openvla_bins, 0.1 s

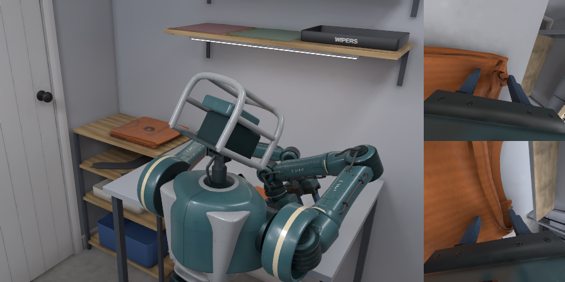R 251 293 1292, 34 94 6, 70 -21 -69, 60. L 350 246 1413, 38 92 11, 68 -20 -70, 59. Base. Camera 1601, 2 -92 -38

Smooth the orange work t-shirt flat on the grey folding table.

131 130 125 128 128 128 140 132 129 125 129 129 128 138 128 128 128
